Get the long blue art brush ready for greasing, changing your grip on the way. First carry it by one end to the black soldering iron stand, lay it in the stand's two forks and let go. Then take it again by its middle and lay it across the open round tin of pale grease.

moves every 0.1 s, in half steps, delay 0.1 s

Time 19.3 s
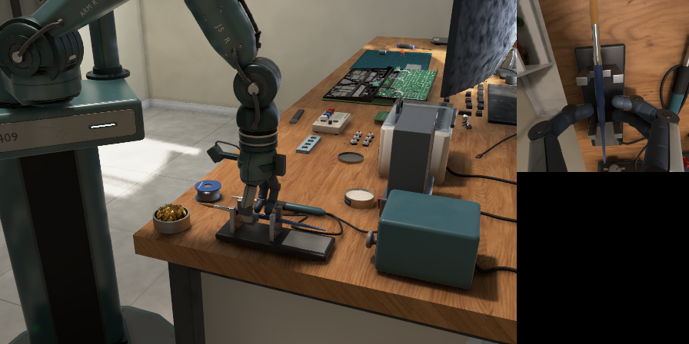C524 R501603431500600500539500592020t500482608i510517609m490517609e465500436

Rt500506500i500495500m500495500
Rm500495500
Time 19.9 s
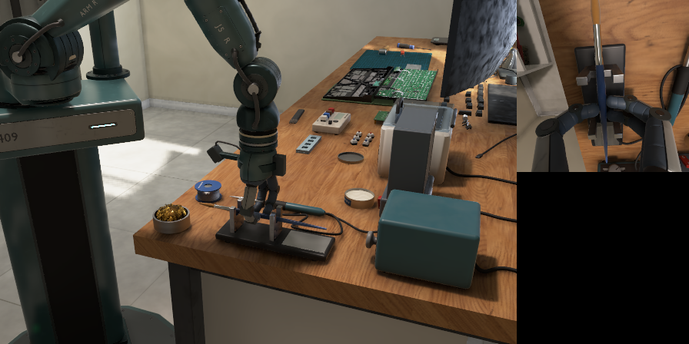C524 R501603431500600500539500592007t500489608i510510609m490510609e465500436

Rt500499500i500500501m500497500
Rt500501499i500499499m500499499
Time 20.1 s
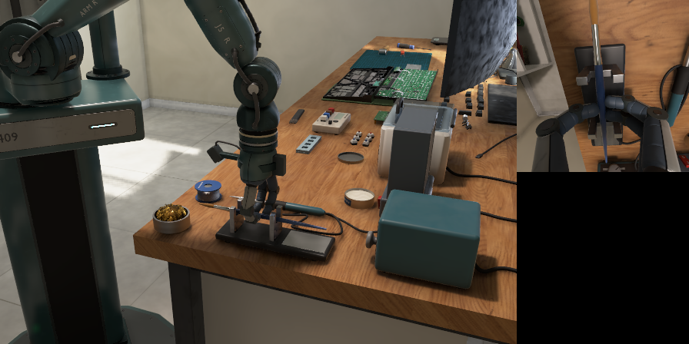C524 R501602431500600500539500592005t500489609i510508609m490508610e465500436

Rt500503497i500498498m500498498
Rt500505496i500496497m500497497
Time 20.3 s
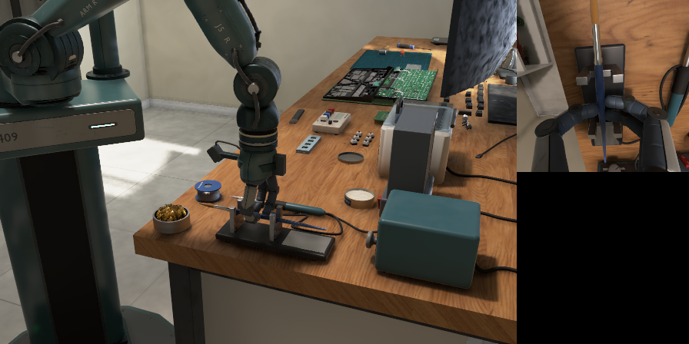C524 R501602431500600500539500592005t500488608i510508609m490508609e465500437

Rt500505497
Rt500505498i500496498m500496498
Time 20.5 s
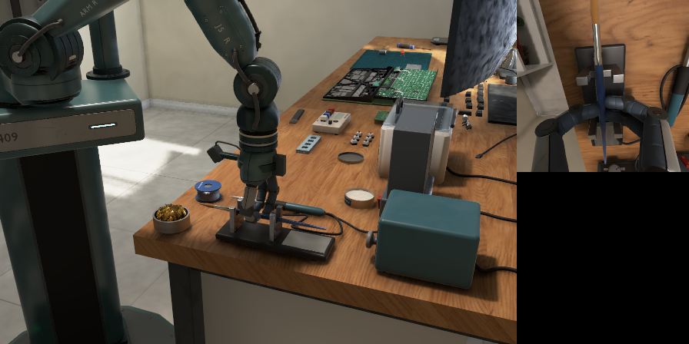C524 R501603431500600500539500592004t500490607i510508608m490507608e465500436

hold
hold
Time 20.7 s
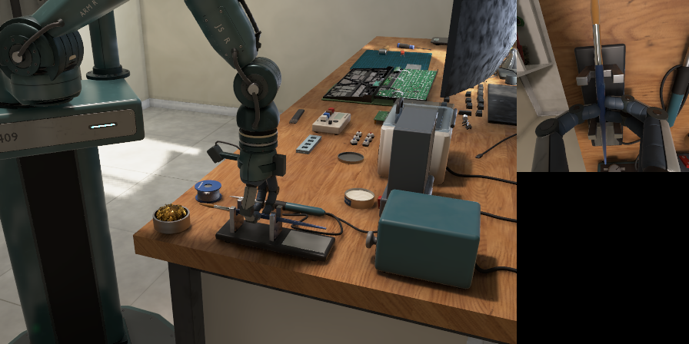C524 R501603431500600500539500592003t500490607i510508608m490507609e465500436

R496490501
R496478501
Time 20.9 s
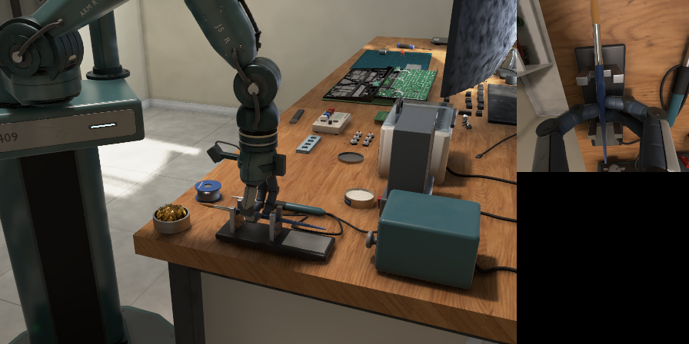C524 R501602431500600500539500592003t500490607i510508609m490507609e465500437

R498460502
R503448505500502500500
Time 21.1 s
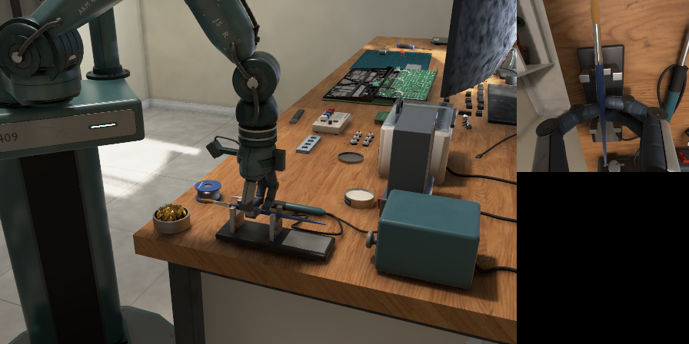C524 R501598431500600500539500592003t500490607i510508609m490507609e463497437

R522452524500508500500
R545464546500516500500
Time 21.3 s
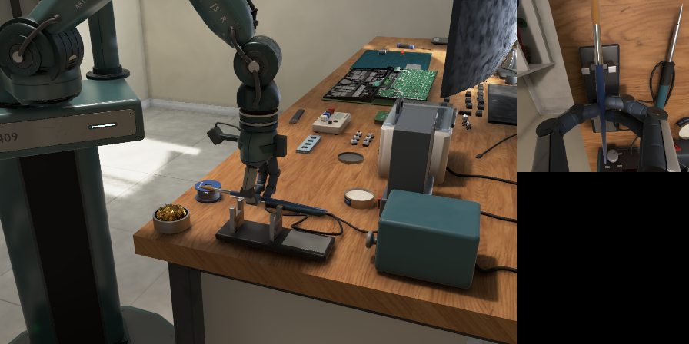C524 R503592433500600500542500591003t500490607i510508609m490507609e462495439

R563482562500528500500
R571498571500542500500
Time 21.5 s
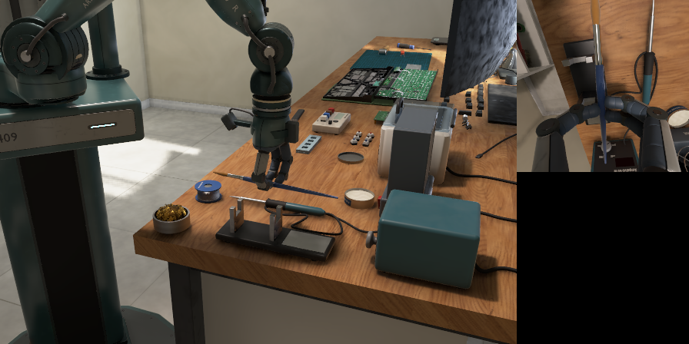C524 R510590440499600500551500586003t500490607i510508609m490507609e466496443

R573504572500552498500
R571504572500558498500
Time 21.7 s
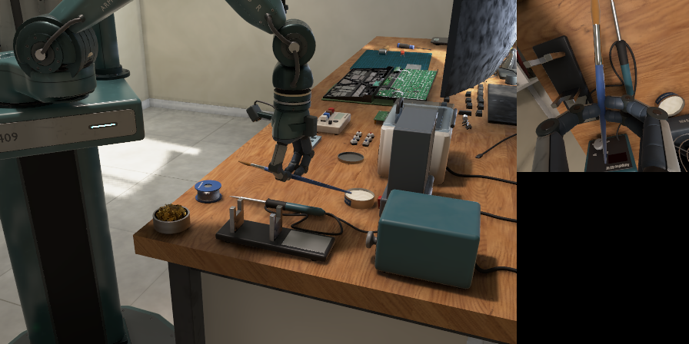C524 R516591446499600500563500578003t500490607i510508609m490507609e469498446

R571504572500560498500
R571506571500560498500
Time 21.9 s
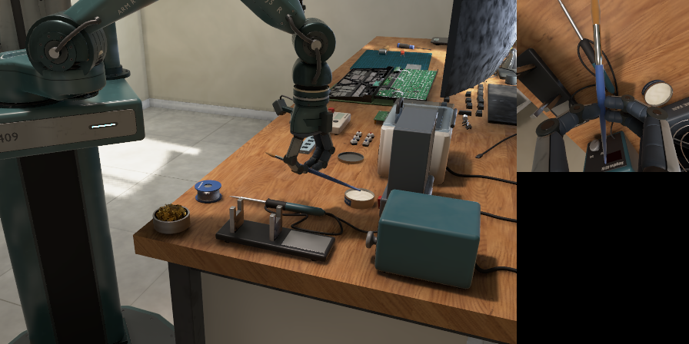C524 R524591454499600500579500562003t500490607i510508609m490507609e474502452

R569510561500556500500
R563516546500548500500
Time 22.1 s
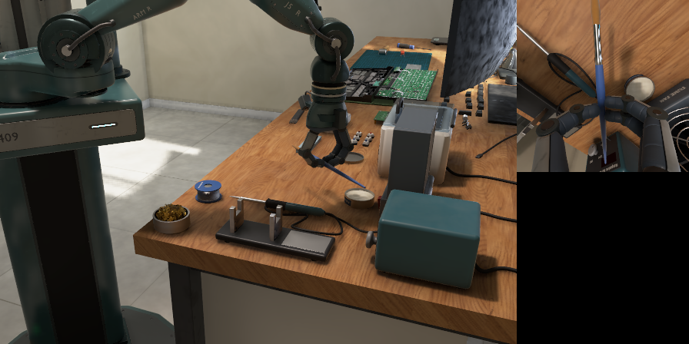C524 R534593463499600500592501538003t500490607i510508609m490507609e483510460

R553524527500536498500
R541526511499524496500
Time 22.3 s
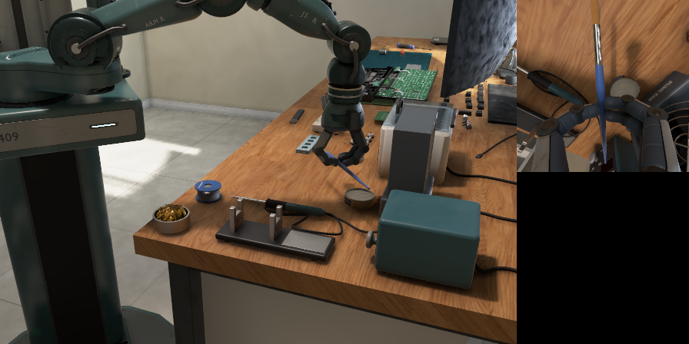C524 R540595466499600500596501527003t500490607i510508609m490507609e485514462

R526520505500512498500
R515512501
